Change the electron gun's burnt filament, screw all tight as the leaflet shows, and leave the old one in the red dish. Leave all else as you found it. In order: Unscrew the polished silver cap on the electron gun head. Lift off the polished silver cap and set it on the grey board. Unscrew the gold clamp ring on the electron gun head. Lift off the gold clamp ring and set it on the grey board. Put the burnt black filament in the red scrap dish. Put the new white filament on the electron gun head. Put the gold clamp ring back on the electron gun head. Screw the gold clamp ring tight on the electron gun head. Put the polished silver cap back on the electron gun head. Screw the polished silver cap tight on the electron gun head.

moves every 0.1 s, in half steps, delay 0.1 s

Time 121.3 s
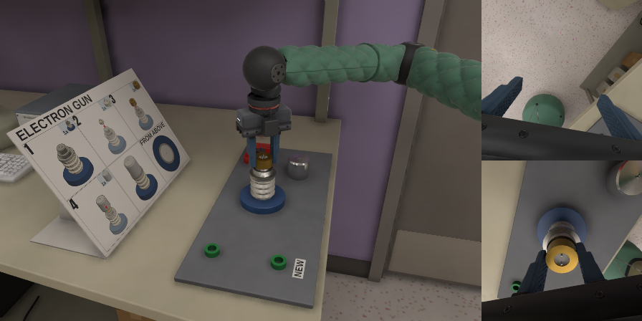C531 R509608437500600500597500523041e614571506 L428561297500600500490500600110e511557216

R504496497500564500500
hold
hold
hold
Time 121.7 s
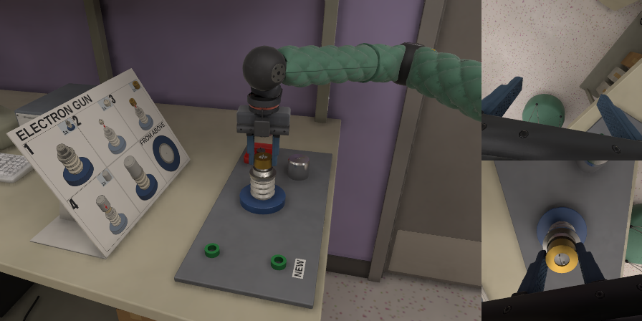C531 R509608437500600500599500485041e614571506 L428561297500600500490500600110e511557216

R504496497500500500515
R504496497500500500511
hold
hold
hold
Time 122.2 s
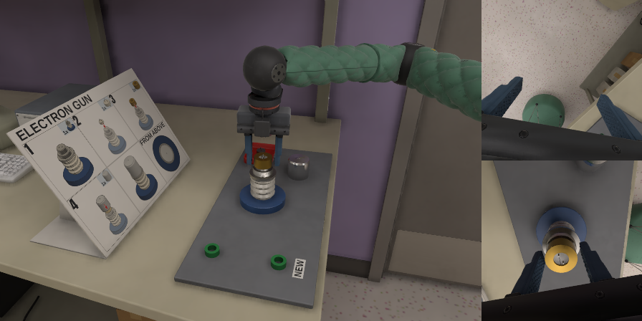C531 R509608437500600500599500485052e614571506 L428561297500600500490500600110e511557216

hold
R503496499500476500500
R503496499500434500500
R503496499500404500500
R501498498500394500500
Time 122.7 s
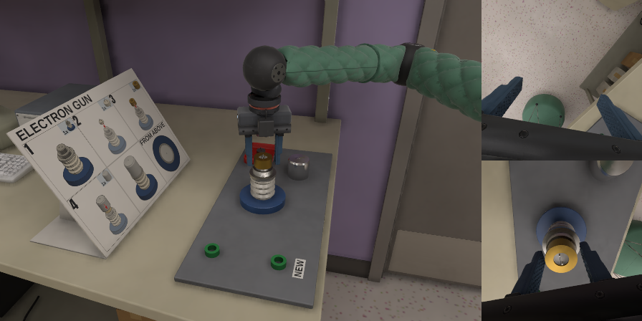C531 R509608437500600500599500515052e614571506 L428561297500600500490500600110e511557216

R501498498500392500500e493482501
R503496499500390500500
R504496497500392500500
R504496497500392500500
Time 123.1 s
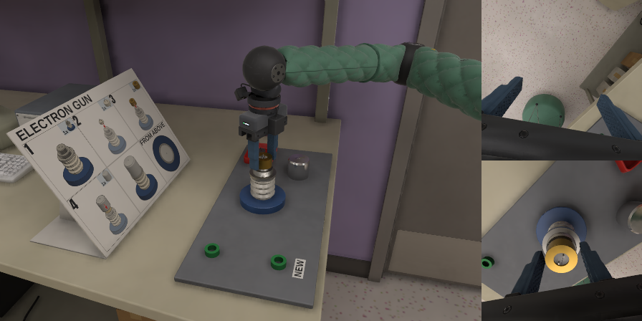C531 R509608437500600500559500580052e614571506 L428561297500600500490500600110e511557216

R503496499500394500500
R503496499500392500500
R503496499500392500500e493482501
R502496496500392500500
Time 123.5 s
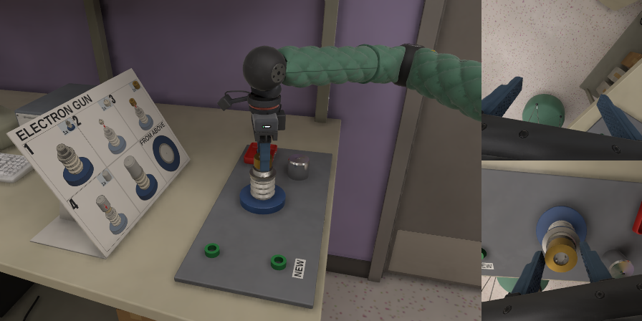C531 R509608437500600500487500599052e614572506 L428561297500600500490500600110e511557216

R502496496500392500500
R503496499500392500500
R503496499500394500500
R503496499500394500500
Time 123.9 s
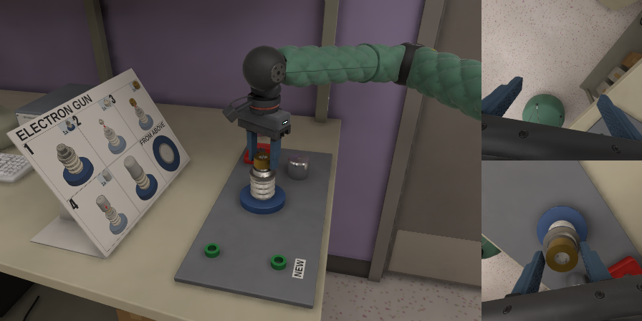C531 R509608437501600500420501561052e614571506 L428561297500600500490500600110e511557216

R503496499500392500500
R503498499499392502500e493480501
R501496498499392502500
R504496497500384500500
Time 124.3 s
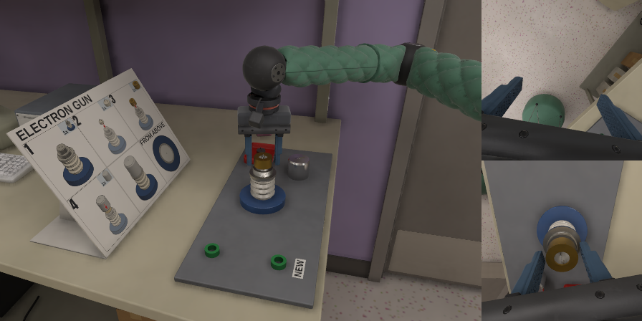C531 R509608437500600500400500492052e614571506 L428561297500600500490500600110e511557216

R501494498502386501500
R503496499502394501500
R503496499500394500500
R504496497500392500500
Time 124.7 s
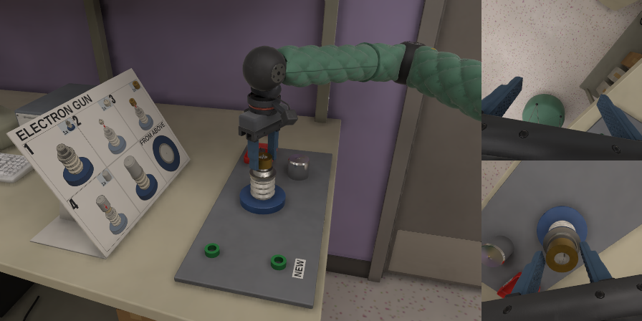C531 R509608437500600500438500422052e614570506 L428561297500600500490500600110e511557216

R504496497500392500500
R503496499500392500500
R501496498500416500500
R501496498499456502500
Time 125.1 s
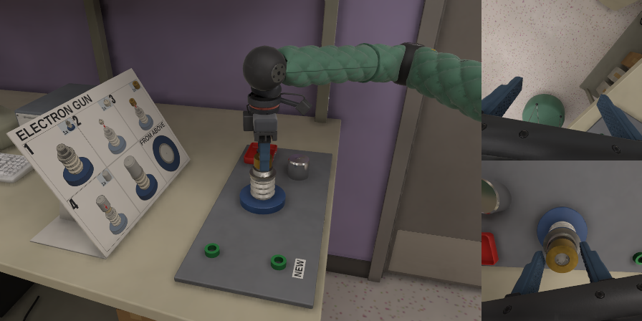C531 R509608437500600500510500400052e614571506 L428561297500600500490500600110e511557216

hold
R503498499500500500500
R503498499500500500460
R504496497500500500460
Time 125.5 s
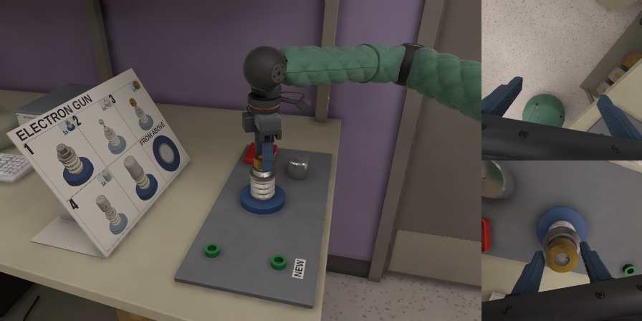C531 R509608437500600500521500402052e614571506 L428561297500600500490500600110e511557216

R504496497500500500460
R503496499500500500490
R503496499500524500490
R503496499500566500490
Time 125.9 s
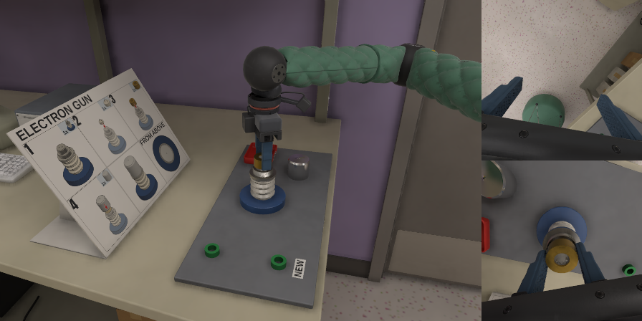C531 R509608437500600500520500402041e614571506 L428561297500600500490500600110e511557216

R503496499500596500500
R503496499500606500500e491478500
R503496499500608500500
R503496499500610500500
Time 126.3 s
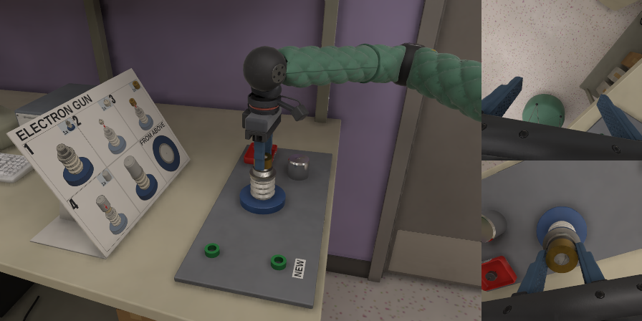C531 R509608437500600500454500411041e614571506 L428561297500600500490500600110e511557216

R503496499500608500500
R503496499500608500500
R503496499500608500500
R503496499500606500500
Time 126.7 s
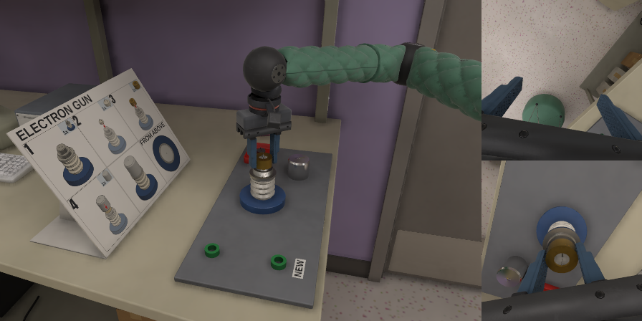C531 R509608437500600500405500469041e614571506 L428561297500600500490500600110e511557216

R503496499500608500500
R503496499500610500500
R504496500500610500500
R504496500500610500500e493482501
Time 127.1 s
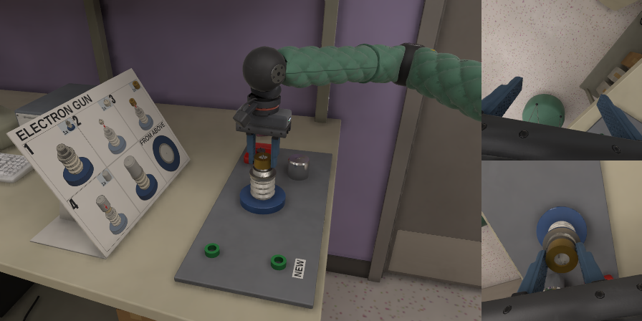C531 R509608437500600500410500545041e614571506 L428561297500600500490500600110e511557216

R504496500500610500500
R504496500500608500500
R504496500500608500500
R504496500500608500500
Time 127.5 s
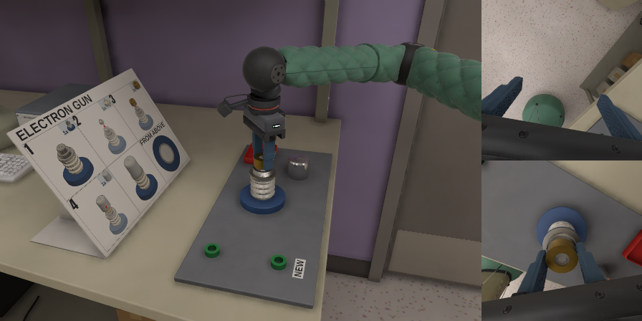C531 R509608437500600500468500595041e614571506 L428561297500600500490500600110e511557216

R505496498500608500500
R505496498500608500500
R505496498500608500500
R505496498500608500500e493480501
